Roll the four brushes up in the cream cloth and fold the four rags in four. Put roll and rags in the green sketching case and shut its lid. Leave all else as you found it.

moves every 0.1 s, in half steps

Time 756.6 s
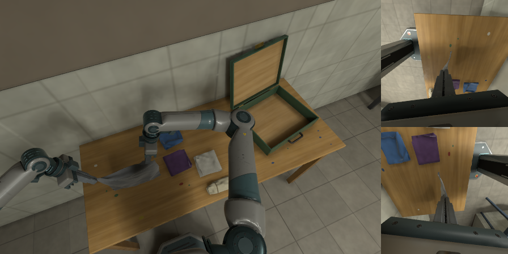C558 R444714342473595482517486402003e545666358 L387714321531595504449513585002e318660249

hold
hold
hold
hold
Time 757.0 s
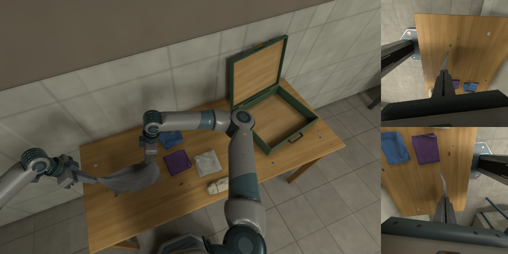C558 R444714343473595482517486402003e545666358 L387714321531595504449513585002e318660249

hold
hold
hold
hold
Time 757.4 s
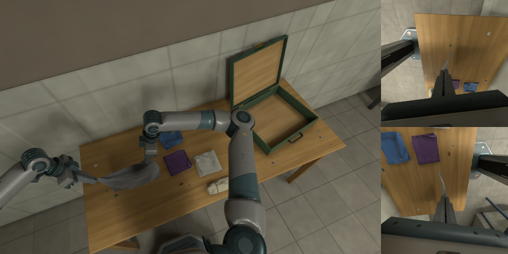C558 R444714343473595482517486402003e545666358 L387714321531595504449513585002e318660249

hold
hold
hold
hold
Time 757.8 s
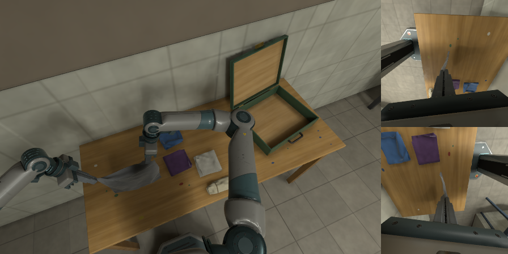C558 R444714343473595482517486402003e545666358 L387714321531595504449513585002e318660249

hold
hold
R507498483 L506498485
R514498467 L513498468
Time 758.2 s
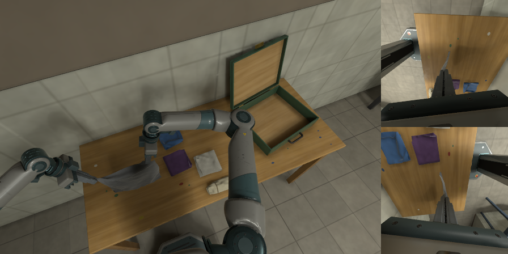C558 R444714342473595482517486402003e545666358 L388714321531595504449513585002e318660249

R521498445 L520498447e489492474
R526496432e514494499 L526496432e490494465
R528496424e513496498 L528496424e486496463
R529496422 L527496421e487498461
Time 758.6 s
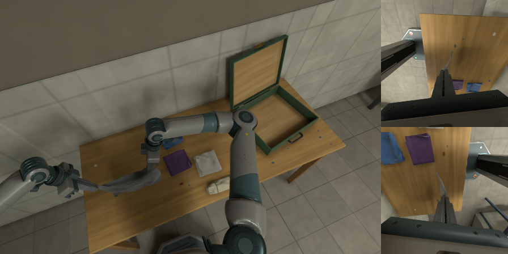C558 R447714333473595483516487402003e548665358 L391713311531595505448513585002e316659243

R527498421 L527498421
R528500424 L527500426
R522502439 L522500439
R517502457 L517502457
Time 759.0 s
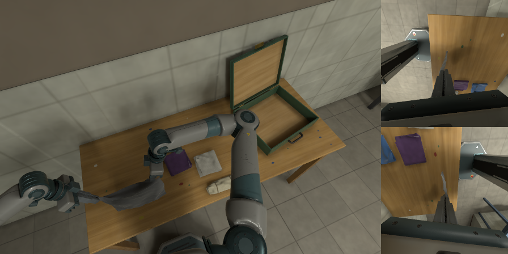C558 R451714321473595483516487402003e549665357 L395714299531595505448513585002e315659237

R509504480 L509504480
R503510499 L503510499
R494518519 L494518519
R489526537 L487526536
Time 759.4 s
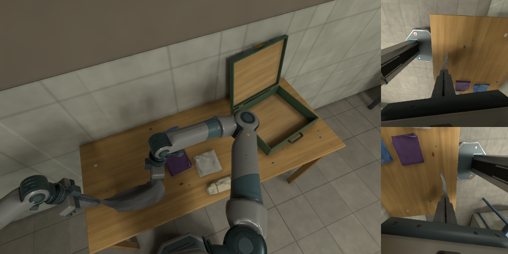C558 R452715319473595482517486402003e549667357 L396715298531595504449513585002e314660236

R485532549 L484532546
R483534552 L483534552
R481536556500500500500 L483534557498500499500
R482534558498500499500 L480534557498500499500
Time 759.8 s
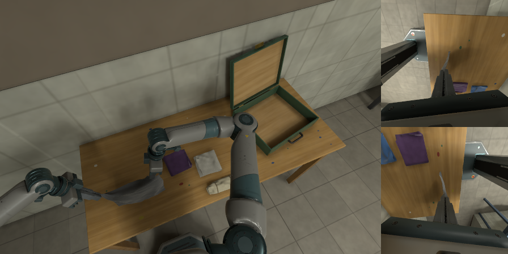C558 R449721328474595482517486402003e549670357 L392721307532595503449514585002e316663240

R481534560496500498500 L479534559496500500500
R481534560496500498500 L479534559496500500500e515516543
R481536560496500498500 L479534559496500500500e515512543
R482538558496500500500 L480536557495500497500
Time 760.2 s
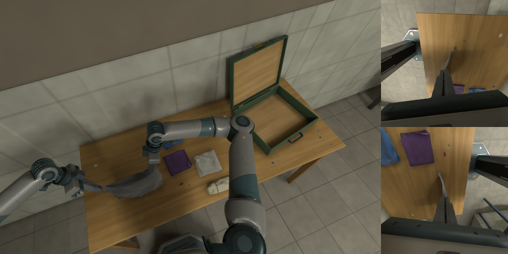C558 R445727338475595479517483403003e546674357 L389727317533594500449517584002e318666246

R481538556494500499500 L480538557495500497500
R481538556494500499500 L481538556494500499500
R483538557495500497500 L481540556494502499500
R483540557495498497500 L481540556494502499500
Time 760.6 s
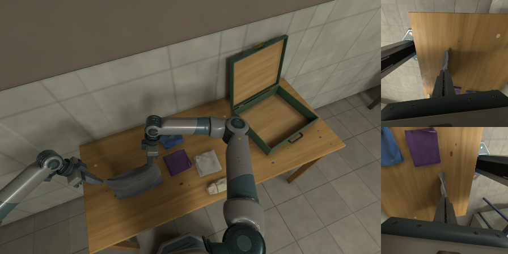C558 R441734347476594475517479404003e542678357 L385734326534594496450521584002e321669254

R483540557495498497500e461512501 L481540556494502499500
R482542554495500497500 L482540554494500499500
R482542554494500499500 L482542554494500499500
R482542554494500499500 L483542552494500499500
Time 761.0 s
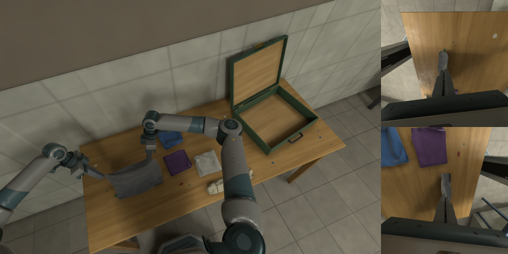C558 R438741357478593471517474405003e536680357 L381741336536593492451526583002e326673262

R482542554494498499500 L482542554494500499500
R482542554495500497500 L482542554494500499500
R483542552496500498500 L481544551e541518554
R484542550496500498500 L482544549496502498500
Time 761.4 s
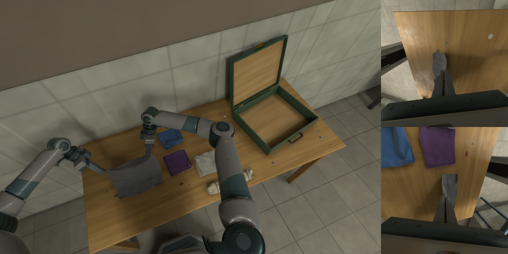C558 R434748366479592467518470406003e528683356 L378748345537592488452530582002e332677270

R486544547 L483542548
R484544546498500499500 L486542547498500499500
R485544549498500499500 L486542547497500501500
R486542547 L484542546
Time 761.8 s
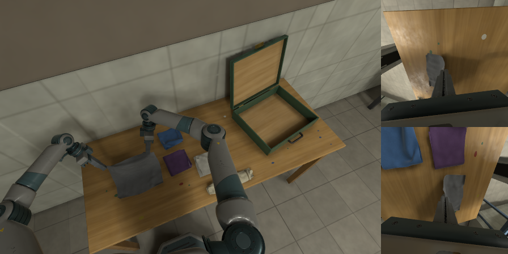C558 R431756374480591465518468407003e519686355 L375756353538591486453532582002e339680278

R487536541498500499500 L487538541497500501500
R490530531 L489530533
R494518519 L494518519
hold
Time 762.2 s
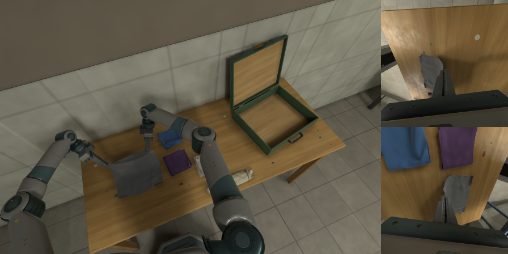C558 R429762381480591463518467407003e510688353 L373761359539591485453534582002e346683285

hold
hold
hold
hold
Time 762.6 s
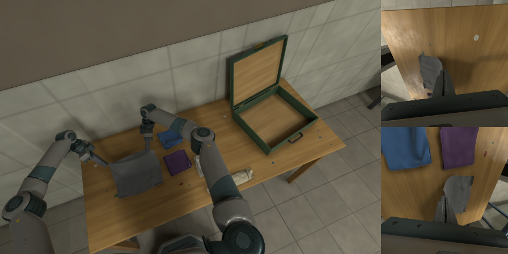C558 R429762381480591464518467407003e509688353 L372762360538591485453533582002e346683285

R507498488508500502500 L507498488509500505500
R512496474519500503500 L511496476516498509500
R519496460528502506500e595500513 L515494460526498512500
R521494450534502509500 L521492450533498514500
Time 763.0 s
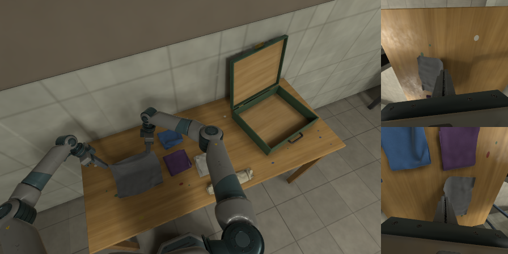C558 R431762377479594475518478404003e518688354 L374762356533594494451523584002e340682279

R524498445537502511500 L522496444537498516500e426488407
R523502442539502512500 L522502444538496518500
R522506444542504511500 L522506444540496519500
R522510444542504511500 L524510445540496519500
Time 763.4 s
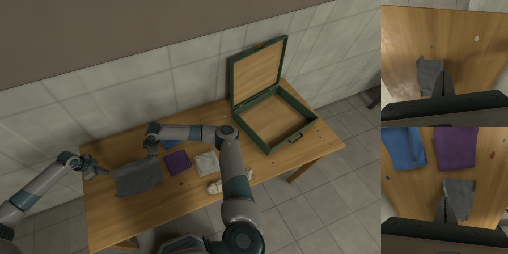C558 R434763369472596498516502401003e535688355 L377762347522596516448498585002e328680263

R520514443543502510500 L523514442540498519500
R521520441543502510500 L523518442540498519500
R521524441543502510500 L523524442540498519500
R522528439543502510500 L525528443540498519500
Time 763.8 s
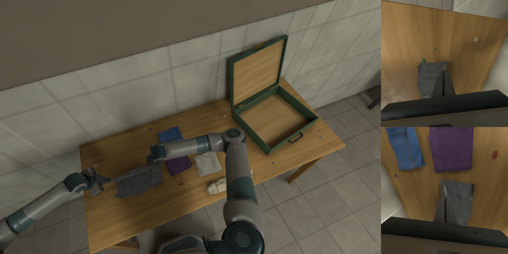C558 R438766359467592521514527405003e543692353 L380766338511592537448473581002e322683249

R521530441544502508500 L525530443539500521500
R520530443544502508500 L525530443539500521500
R517532448540502506500 L522532448534500521500
R516534454536500506500 L518534455531498519500
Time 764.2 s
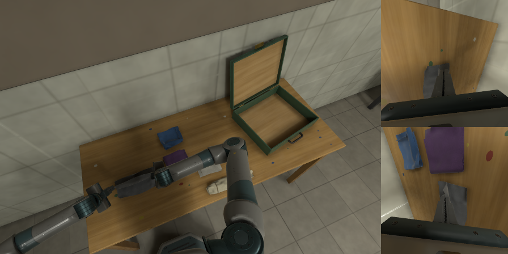C558 R441772350464583542512549414003e545703348 L384772329500583555453451573002e322693239

R515538460532500504500e493558471 L516538463527500517500
R515540465529500502500 L515540465525500516500
R513540468524500502500 L515538469522500514500
R511538472519500503500 L511538472517500511500
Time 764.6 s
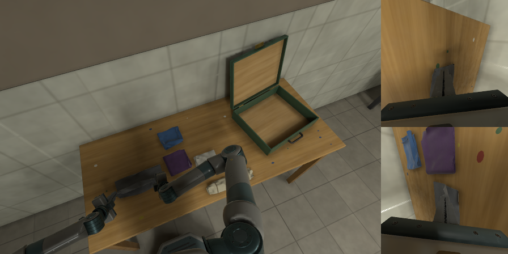C558 R443779345462575554511562422003e544713343 L386779323493575566458438566002e324703233

R509534480512500502500 L509532480512500507500
R508528486508500502500 L506528485
R505518491 L505518491
hold
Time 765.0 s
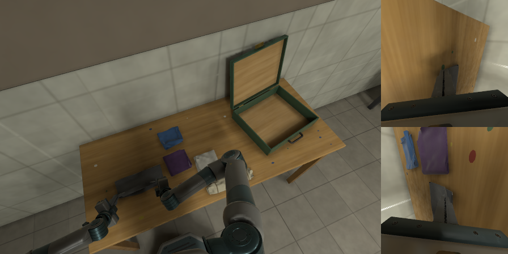C558 R444783342461572558510566425003e544718340 L387783321492572569459435563002e326708230

hold
hold
hold
R503498499500500500510 L501498498500500500505
R503498499500500500504
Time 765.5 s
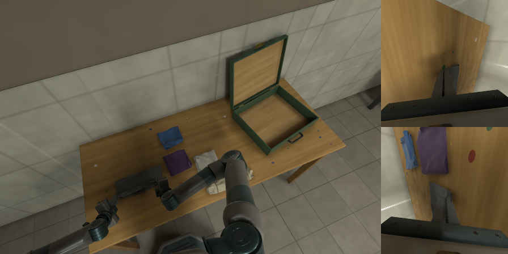C558 R444783342461572558510566425013e544718339 L387783321492572569459435563003e326708230

R503498499500500500497 L503496499500500500506
hold
hold
hold
R501498498 L501498498
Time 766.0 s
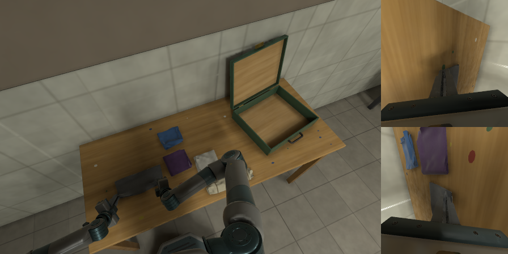C558 R444783342462572558511566425009e545718339 L387783321492572569459435563008e326708230

hold
hold
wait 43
R503498499500500500505 L503498499502500501506
hold
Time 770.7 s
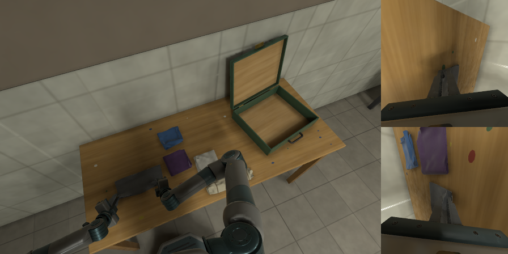C558 R444783342462572558511565425014e544718339 L387783321492572569459434563014e326708229

hold
R501498498
R502500496498500499503 L502498496497500501503
R503500495494500499500 L504500493492500498500e496486516
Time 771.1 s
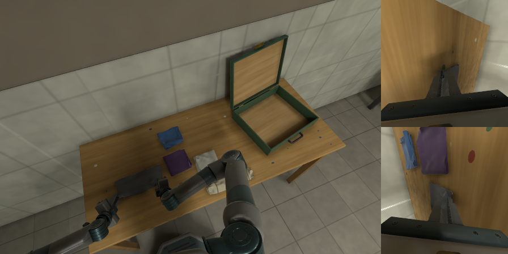C558 R444784342462573557511565425017e544718339 L387783321491572569459435563017e326709229

R506500489485500494500 L506500489484500496500
R507502483474498490500 L507502483474502490500
R509504480467498486500 L509504480466504488500
R510508478460496485500e496456528 L508506477459504487500
